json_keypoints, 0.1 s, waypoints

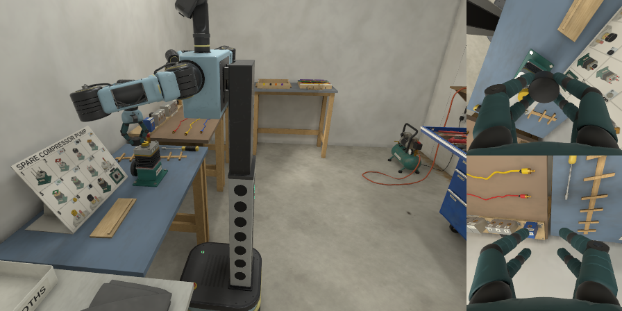R 369 -410 326, 32 -19 -93, 2 98 -19, 44, tips 19 -30 131, 19 30 131, -19 30 131, -19 -30 131. L 351 58 234, 0 1 -100, 82 57 0, 25, tips 19 20 130, 19 -21 130, -19 -21 130, -19 21 130. Base. Camera -204 1111 667, 11 -90 -42, -99 -12 0
{"right": {"points": [330.9, -387.4, 437.2, 368.7, -441.3, 331.9, 370.2, -378.9, 319.7], "thumb": [18.8, -29.9, 130.7], "index": [18.6, 29.9, 131.2], "middle": [-18.6, 29.6, 131.0], "ring": [-18.6, -30.2, 131.1]}, "left": {"points": [351.5, 57.2, 353.7, 370.2, 70.9, 233.8, 332.8, 45.2, 233.6], "thumb": [19.3, 20.2, 129.6], "index": [18.6, -21.4, 130.4], "middle": [-18.6, -20.8, 130.1], "ring": [-18.6, 20.5, 130.1]}, "base": [0.0, 0.0, 0.000]}

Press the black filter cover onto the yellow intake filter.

{"right": {"points": [331.2, -387.5, 437.8, 368.4, -441.5, 332.2, 370.0, -378.2, 320.1], "thumb": [18.8, -30.5, 130.7], "index": [18.6, 30.1, 131.2], "middle": [-18.6, 29.8, 131.0], "ring": [-18.6, -30.3, 131.1]}, "left": {"points": [345.9, 2.4, 354.8, 361.1, 6.7, 234.8, 330.9, -2.1, 234.8], "thumb": [18.4, 1.5, 121.9], "index": [18.6, 9.3, 115.9], "middle": [-18.6, 8.6, 115.9], "ring": [-18.6, -8.6, 116.0]}, "base": [0.1, -0.1, 0.000]}
